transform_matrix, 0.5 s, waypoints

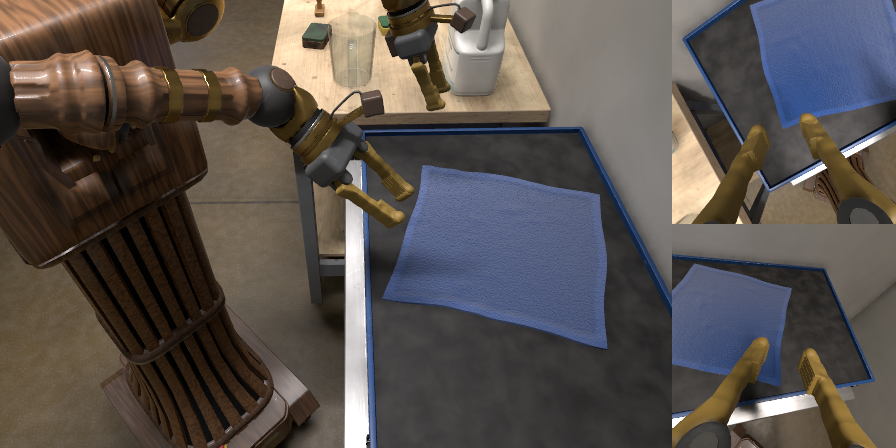R 515 226 1147, 70 35 -62, 44 -90 0, 35. L 394 468 1146, 36 19 -91, 47 -88 0, 36. Camera 804 -141 1613, -50 45 -74, 70 72 -3
right matrix: 0.559 0.443 0.701 0.515 0.273 -0.896 0.349 0.226 0.783 -0.004 -0.622 1.147; gripper: 0.035
left matrix: 0.807 0.468 0.361 0.394 0.428 -0.884 0.188 0.468 0.407 0.003 -0.913 1.146; gripper: 0.036

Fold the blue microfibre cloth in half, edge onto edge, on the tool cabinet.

right matrix: 0.558 0.427 0.712 0.509 0.262 -0.904 0.337 0.220 0.788 -0.002 -0.616 1.014
left matrix: 0.815 0.452 0.363 0.394 0.415 -0.892 0.181 0.467 0.406 0.003 -0.914 1.013
